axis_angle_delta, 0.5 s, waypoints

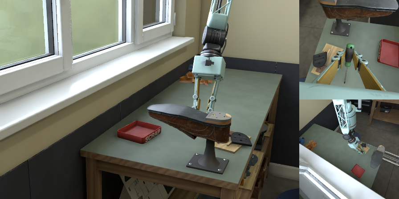R 665 370 885, 9 49 -87, 97 -25 -4, 32. Base. Camera 691 1876 1429, 12 -94 -31, -99 -13 2

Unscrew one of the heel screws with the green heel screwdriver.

position: -2.0 -6.9 5.1; rotation: 0.95 -0.30 -0.03 33.2; gripper: 0.0
base: 0.0 0.0 0.0
